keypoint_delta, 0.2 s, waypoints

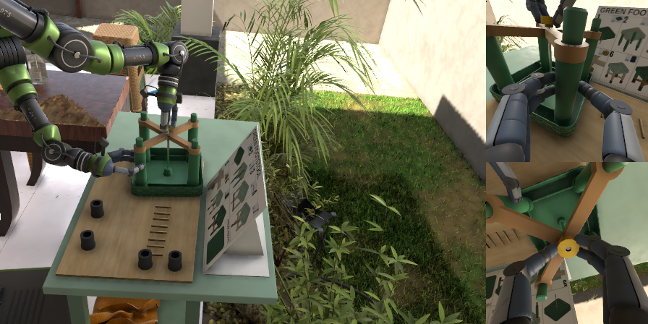R -165 749 1272, 2 99 11, 11 -11 99, 22, tips 0 -20 144, 12 19 146, -12 20 146. L -244 829 1179, 86 17 48, 48 0 -88, 28, tips 0 23 144, 12 -23 146, -12 -23 146. Base. Camera 950, 6 56 83, 99 -10 0

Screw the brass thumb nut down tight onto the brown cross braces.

R497499503499499512517503477t500521492i500483494m500482494 L499501499493499513507499487t500472488i500525490m500524490 B500500500
